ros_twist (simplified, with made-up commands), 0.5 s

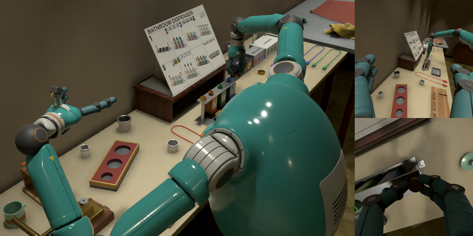R 442 -642 130, 0 -2 -100, -34 -94 2, 15, tips 0 -16 145, 12 15 146, -12 17 146. L 427 258 422, 28 -96 -7, -96 -29 5, 126, tips 0 75 145, 12 -74 147, -12 -74 147. Base. Camera -328 882 969, 49 -68 -54, -81 -59 0

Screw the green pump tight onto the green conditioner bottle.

right_twist: {linear: {x: 0.001, y: -0.003, z: 0.000}, angular: {x: -0.01, y: -0.04, z: -2.19}}
right_gripper: {position: 0.000}
right_thumb: {thumb_x: 0.000, thumb_y: 0.000, thumb_z: 0.000}
right_index: {index_x: 0.000, index_y: 0.000, index_z: 0.000}
right_middle: {middle_x: 0.000, middle_y: 0.000, middle_z: 0.000}
left_twist: {linear: {x: 0.000, y: 0.000, z: 0.000}, angular: {x: 0.00, y: 0.00, z: 0.00}}
left_gripper: {position: 0.126}
left_thumb: {thumb_x: 0.000, thumb_y: 0.000, thumb_z: 0.000}
left_index: {index_x: 0.000, index_y: 0.000, index_z: 0.000}
left_middle: {middle_x: 0.000, middle_y: 0.000, middle_z: 0.000}
cmd_vel: {linear: {x: 0.000, y: 0.000}, angular: {z: 0.000}}
